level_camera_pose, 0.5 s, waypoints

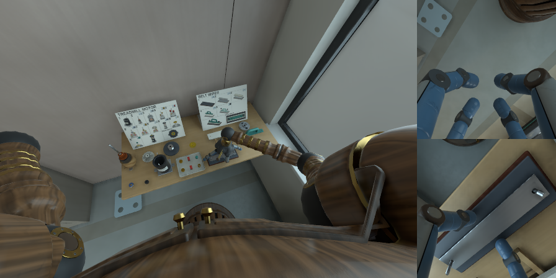R 108 946 446, -2 100 0, -31 -1 95, 50, tips 0 -35 179, 142 0 161, 0 35 179, -142 0 160. L -575 625 -218, 0 100 0, 98 0 18, 40, tips 0 30 179, 30 0 179, 0 -29 179, -30 0 179. Base. Head -10 58. Camera 1799, 0 85 53, 100 0 0
R527737362498600500469499595050t500500500i500500500m500500500r500500500 L356656196500600500598500518040t500500500i500500500m500500500r500500500 B500500500 E500500

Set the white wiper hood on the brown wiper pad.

R527733362498600500469499595063t500491500i503500497m500509500r497500497
